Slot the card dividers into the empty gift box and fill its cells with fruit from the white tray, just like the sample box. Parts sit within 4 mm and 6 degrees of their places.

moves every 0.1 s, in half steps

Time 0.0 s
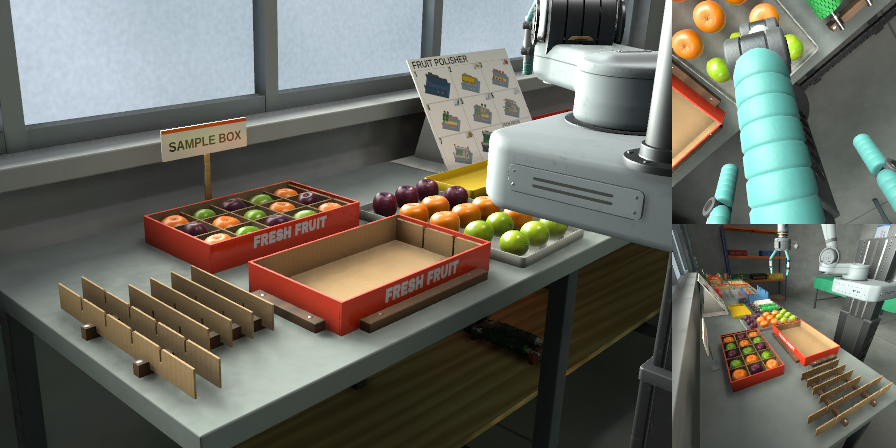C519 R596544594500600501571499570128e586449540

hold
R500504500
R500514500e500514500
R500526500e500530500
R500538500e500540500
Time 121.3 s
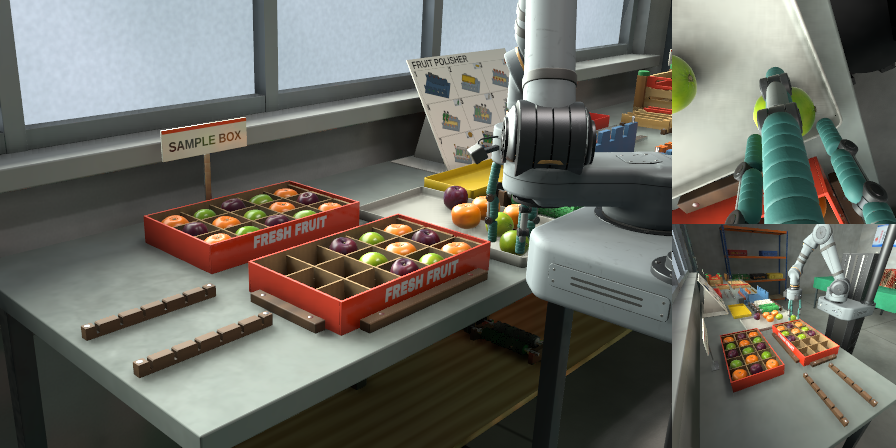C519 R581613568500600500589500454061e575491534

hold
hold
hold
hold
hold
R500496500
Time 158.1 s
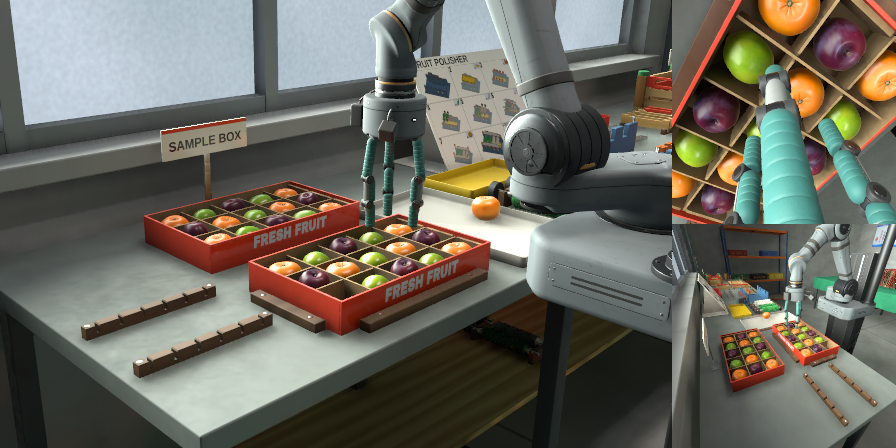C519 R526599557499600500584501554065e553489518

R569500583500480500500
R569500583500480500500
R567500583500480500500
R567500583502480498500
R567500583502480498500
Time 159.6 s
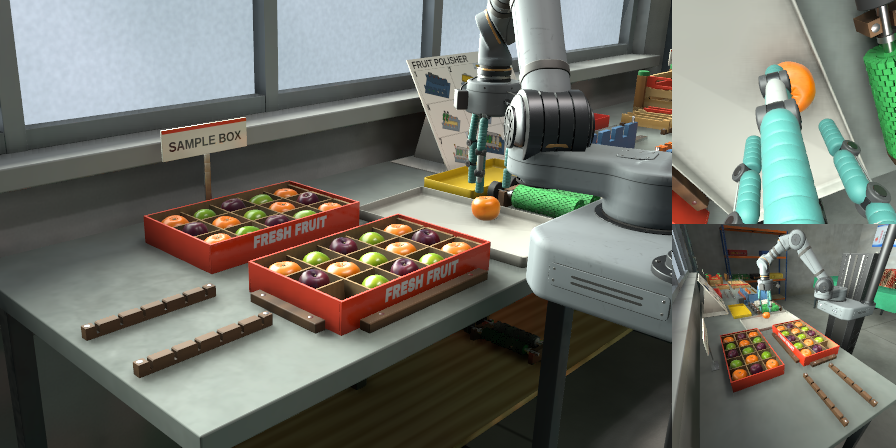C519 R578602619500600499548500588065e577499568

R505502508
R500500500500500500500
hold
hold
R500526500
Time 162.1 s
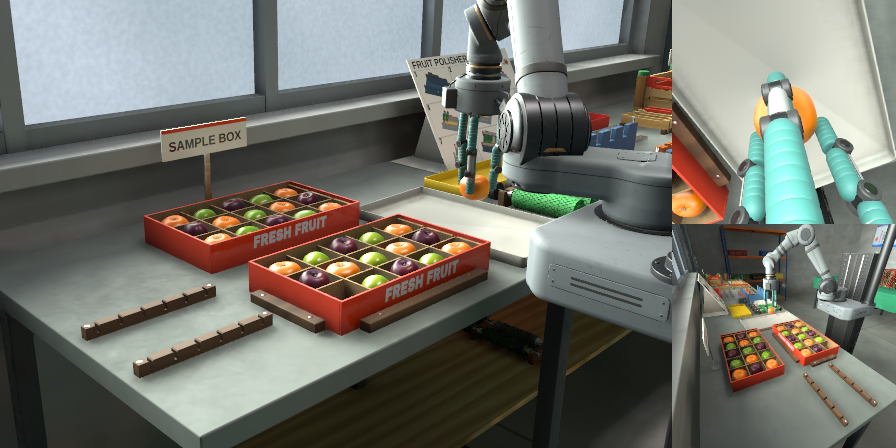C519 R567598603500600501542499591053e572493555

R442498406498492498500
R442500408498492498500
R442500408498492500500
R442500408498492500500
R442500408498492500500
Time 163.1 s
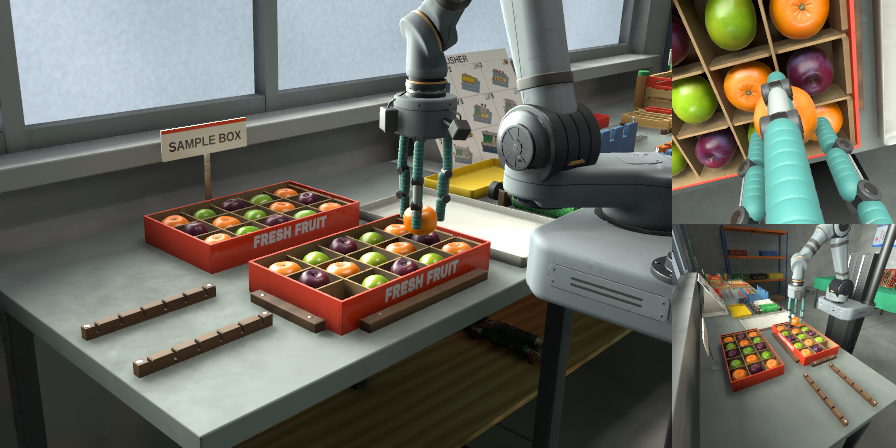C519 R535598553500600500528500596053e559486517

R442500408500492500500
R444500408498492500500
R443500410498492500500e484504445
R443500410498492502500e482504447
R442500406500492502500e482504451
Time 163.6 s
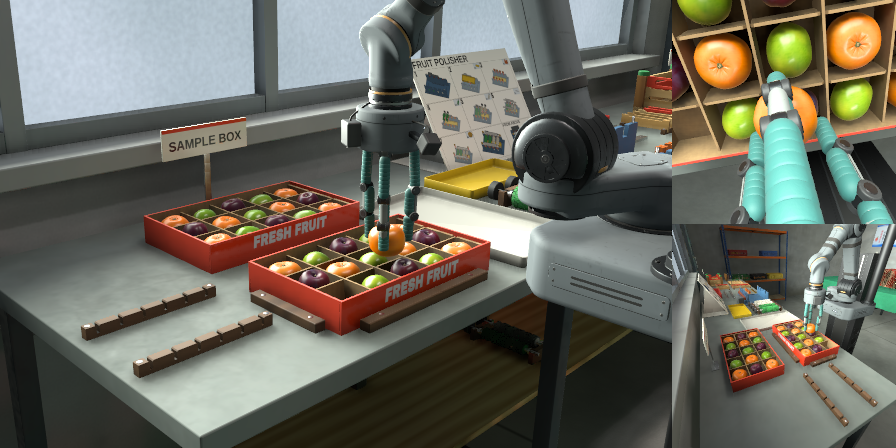C519 R519598528500600500521500598053e555486502

R445498412500492500500
R447500420498494500500
R454504427498494502500
R461510437498494502500
R468520452
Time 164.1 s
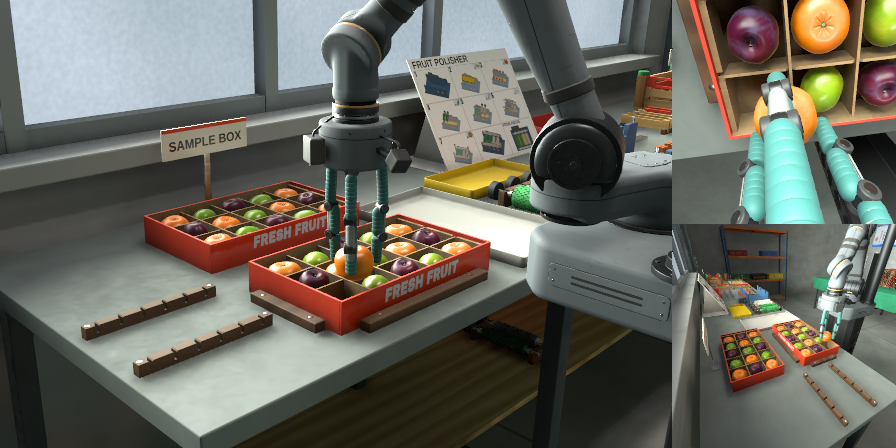C519 R507600509500600500516500599053e549488492

R477530468500496500500
R489534483
R498530494
R500516500498500502500
R500504502
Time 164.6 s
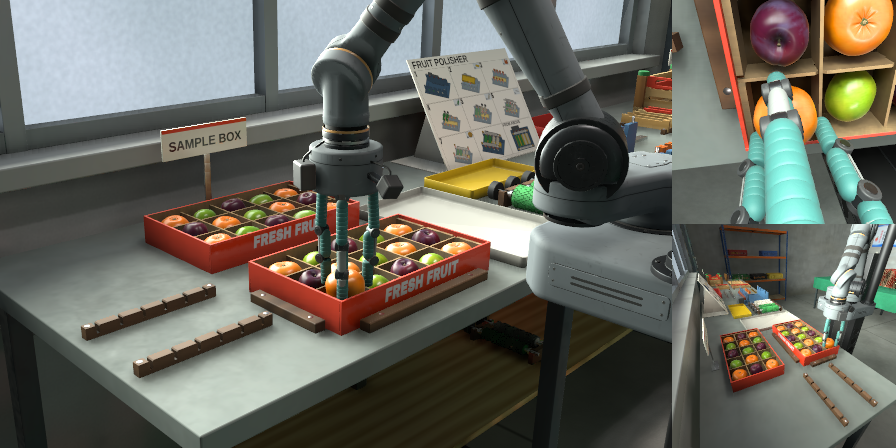C519 R504607505500600500514500599053e543491491

hold
hold
R500500502
hold
R500500502
R500500502500500500505
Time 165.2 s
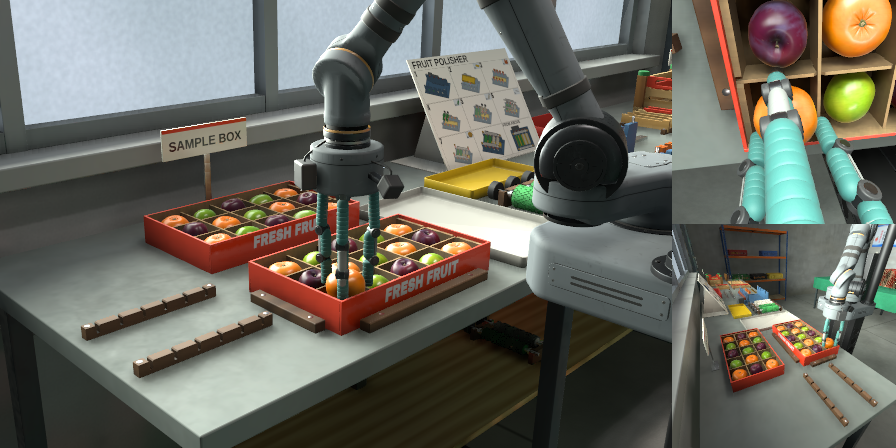C519 R504607506500600500514500599053e543491492

hold
hold
hold
R500496498
R500476498
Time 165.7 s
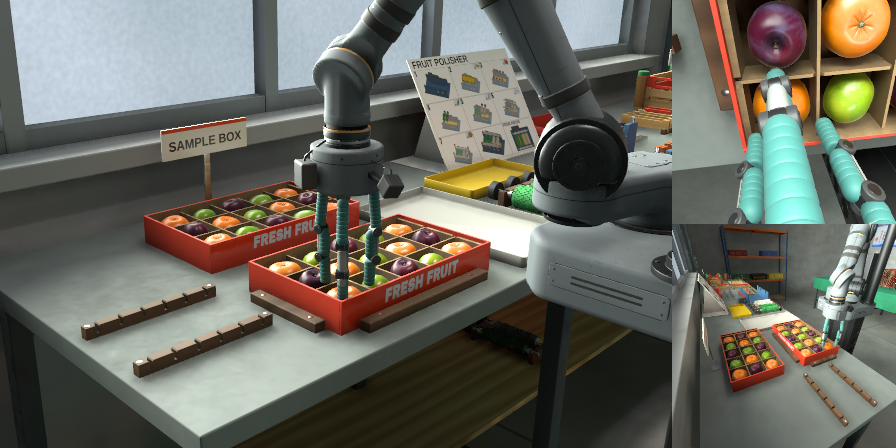C519 R504607506500600500514500599058e544491492

R502450498500500500522
R509430491
R520418480
R533420465
R541430457
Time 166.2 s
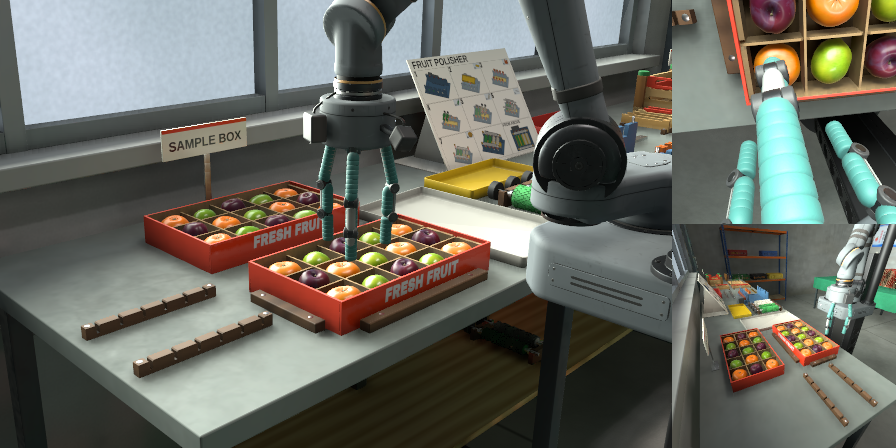C519 R508588502499600500514500599080e558485486

R541444459
R533460467
R519480482
R505494494
hold
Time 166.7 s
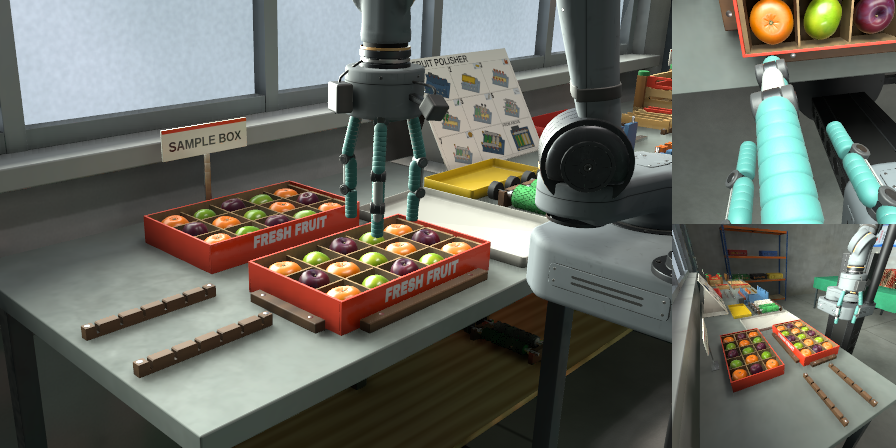C519 R515579495500600500514500599080e569483481

hold
hold
hold
hold
hold
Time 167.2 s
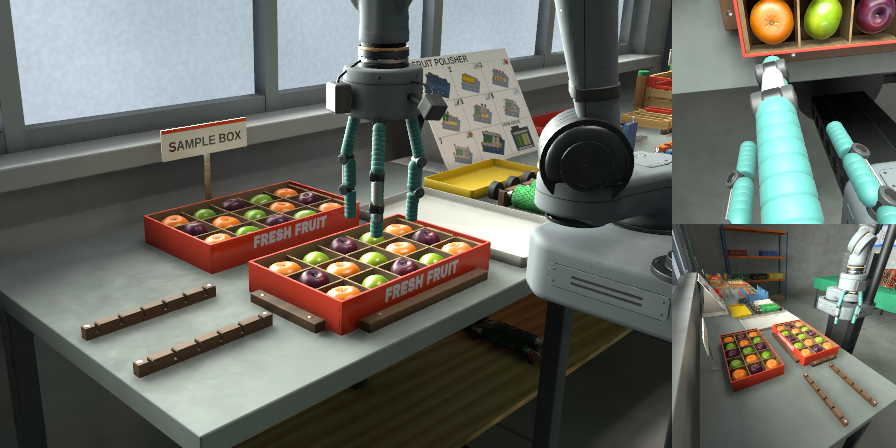C519 R515579495500600500514500599080e568483482

hold
hold
hold
hold
hold
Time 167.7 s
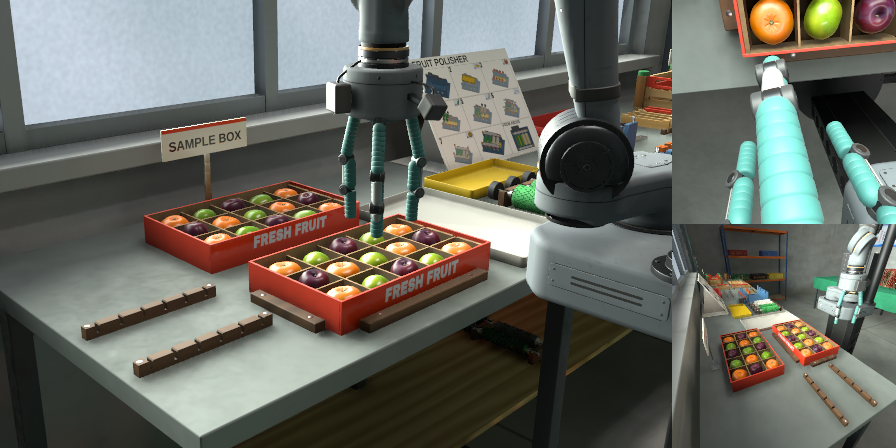C519 R515579495500600500514500599080e568483482

done
